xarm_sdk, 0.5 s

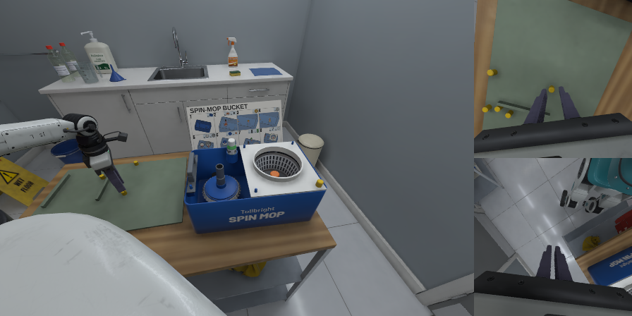R 361 -279 310, 0 2 -100, -7 100 2, 9. L 247 662 63, 0 0 -100, -36 -93 0, 32. Base. Head 34 40. Camera 140 48 567, 63 43 -64, 56 -83 0
right.set_servo_cartesian([361.1, -279.1, 309.8, 179.1, 0.0, -176.3])
right.set_gripper_position(58)
left.set_servo_cartesian([247.3, 662.4, 63.3, 179.8, 0.0, -21.0])
left.set_gripper_position(211)
base.move(0.0, 0.0, 0.0)
head.move(34.3, 40.2)

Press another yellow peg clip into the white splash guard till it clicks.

right.set_servo_cartesian([361.2, -279.3, 309.6, 179.1, 0.0, -176.3])
right.set_gripper_position(62)
left.set_servo_cartesian([245.3, 667.2, 54.3, 180.1, 0.3, -20.8])
